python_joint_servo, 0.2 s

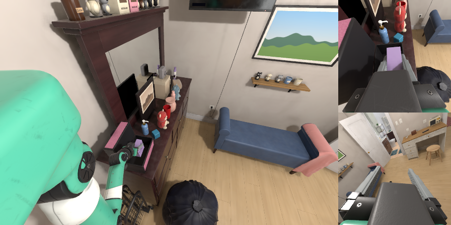R joints 0 -29 135 -1 -32 34, 353 -200 379, 96 0 -27, -15 -84 -52, 80. L joints 94 -17 112 21 -49 -27, 39 557 222, 21 73 -65, 96 -28 0, 34. Torso joints 632. Base. Head 86 43. Camera 206 83 938, 5 73 -68, 100 -7 0
right.servo_j([-0.004, -0.500, 2.362, -0.012, -0.566, 0.587])
right.gripper.move(0.080)
left.servo_j([1.642, -0.300, 1.956, 0.361, -0.852, -0.473])
left.gripper.move(0.034)
torso.move(0.632)
base.move(0.000, 0.000, 0.000)
head.move(1.500, 0.749)

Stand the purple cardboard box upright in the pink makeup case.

left.servo_j([1.640, -0.311, 1.874, 0.366, -0.776, -0.497])
left.gripper.move(0.000)
